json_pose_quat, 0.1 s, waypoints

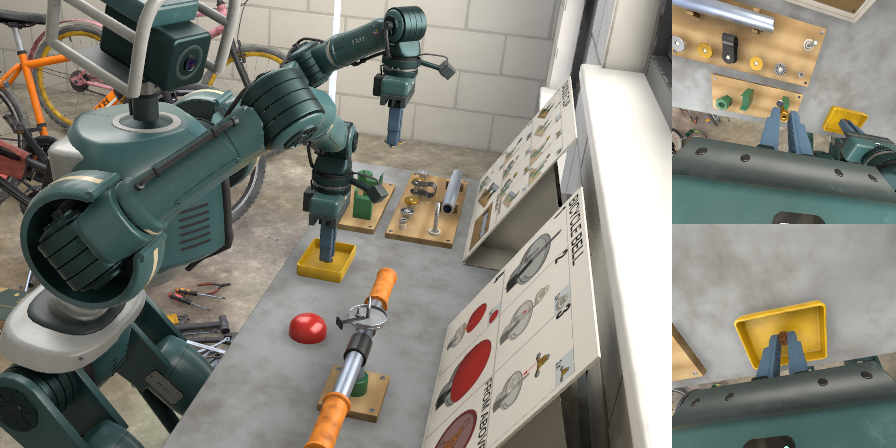R 290 145 27, 0 0 -100, 0 -100 0, 12. L 359 351 182, 0 -1 -100, -1 -100 1, 12. Base. Camera 537 -1032 656, -18 88 -43, 97 23 6
{"right": {"position": [0.290, 0.145, 0.027], "rotation": [0.000, -1.000, 0.002, 0.002], "gripper": 0.012}, "left": {"position": [0.359, 0.351, 0.182], "rotation": [0.004, 1.000, -0.007, 0.002], "gripper": 0.012}, "base": [0.000, 0.000, 0.000]}

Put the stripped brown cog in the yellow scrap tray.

{"right": {"position": [0.291, 0.146, 0.022], "rotation": [0.001, -1.000, 0.000, 0.001], "gripper": 0.000}, "left": {"position": [0.359, 0.350, 0.182], "rotation": [-0.002, 1.000, -0.002, 0.000], "gripper": 0.000}, "base": [0.000, 0.000, -0.001]}
